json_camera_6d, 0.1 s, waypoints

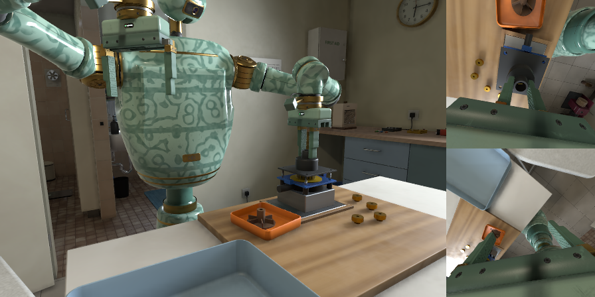R -155 -111 507, 2 99 16, -97 -2 23, 110. L 230 12 741, 2 99 16, -47 -14 87, 27. Base. Camera 309, -2 -99 -17
{"right": {"position": [-0.155, -0.111, 0.507], "rotation": [-0.228, 0.162, -0.960, -0.974, -0.019, 0.228], "gripper": 0.110}, "left": {"position": [0.230, 0.012, 0.741], "rotation": [-0.880, 0.091, -0.465, -0.474, -0.136, 0.870], "gripper": 0.027}, "base": [0.000, 0.000, 0.000]}

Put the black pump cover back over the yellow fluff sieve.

{"right": {"position": [-0.155, -0.111, 0.507], "rotation": [-0.218, 0.161, -0.962, -0.976, -0.018, 0.218], "gripper": 0.110}, "left": {"position": [0.229, 0.020, 0.743], "rotation": [-0.879, 0.093, -0.467, -0.476, -0.144, 0.868], "gripper": 0.000}, "base": [0.000, 0.000, 0.000]}
